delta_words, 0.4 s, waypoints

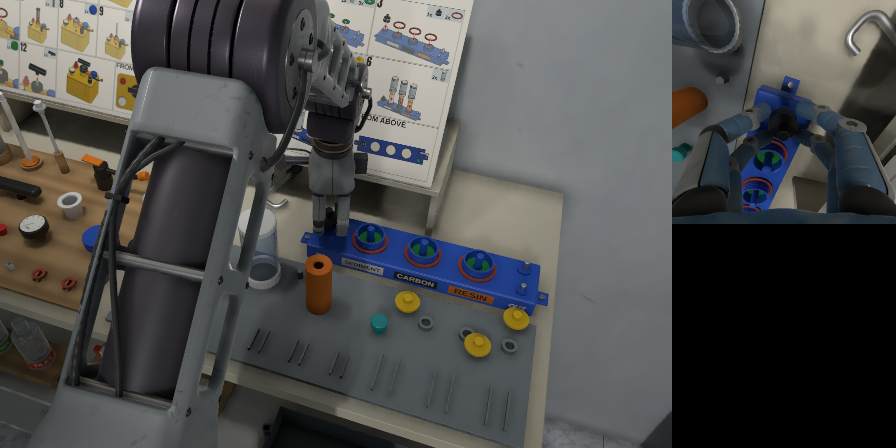R 2 685 678, -2 100 2, -3 -2 100, 27, tips 18 -22 146, 18 21 146, -18 22 147, -18 -22 146. Camera 748, 1 72 70, 100 -2 0

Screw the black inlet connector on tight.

R right 0 tipaway 1 ccw 54 tipright 1 open 1t500500500i500501501m500500500r500500500
